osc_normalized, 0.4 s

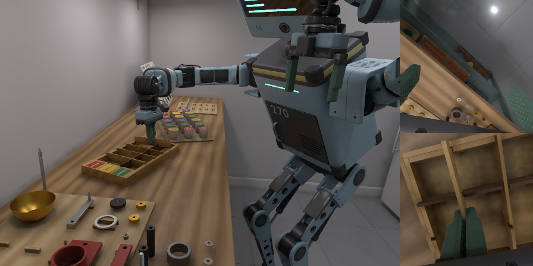R 581 -216 52, -7 8 -99, 78 62 0, 3. L 385 311 327, 0 0 -100, 0 100 0, 110. Base. Camera 888 750 421, -44 -84 -31, -89 45 5

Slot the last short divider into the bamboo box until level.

[0.000, -0.002, -0.028, 0.000, 0.000, 0.000, 1.00, 0.000, 0.000, 0.000, 0.000, 0.000, 0.000, -1.00, 0.000, 0.000, 0.000]
